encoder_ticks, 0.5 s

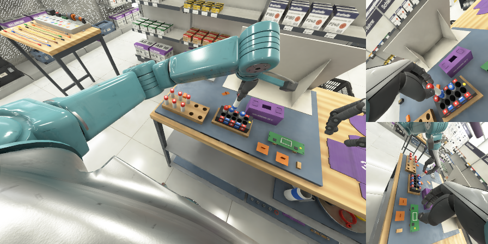R joints 63 56 -30 119 88 -88 -3, 444 -227 209, 0 0 -100, 57 82 0, 22, tips 15 28 124, 24 66 126, 7 65 125. L joints 78 11 -63 101 36 -105 68, 527 12 159, 0 0 -100, -100 0 0, 10, tips 14 -34 124, 25 -58 126, 6 -59 125. Torso joints 292. Base. Camera 138 33 476, 50 27 -82, 47 -88 0
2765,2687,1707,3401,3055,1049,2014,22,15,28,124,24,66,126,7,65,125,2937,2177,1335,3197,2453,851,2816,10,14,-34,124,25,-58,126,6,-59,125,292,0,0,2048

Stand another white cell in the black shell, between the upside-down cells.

2762,2687,1708,3401,3054,1051,2012,22,15,27,124,24,66,126,6,65,125,2954,2163,1298,3172,2462,880,2843,0,16,-46,121,23,-51,123,6,-53,122,293,0,0,2048
